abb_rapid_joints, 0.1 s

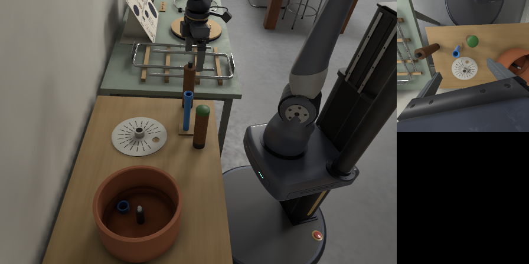R joints 39 9 92 0 79 -39, 332 -218 356, 0 0 -100, 0 100 0, 110. Torso joints 372. Base. Camera 595 559 839, -26 -66 -70, -95 29 8
MoveAbsJ [39.1,8.6,92.2,0.0,79.2,-39.1], vmax, fine, tool0;
g_MoveTo 110.0;
Set_torso [371.9];
Set_base [0.0,0.0,0.0];

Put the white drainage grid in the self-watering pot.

MoveAbsJ [39.2,8.7,92.1,0.0,79.2,-39.2], vmax, fine, tool0;
Set_base [4.5,14.7,0.0];
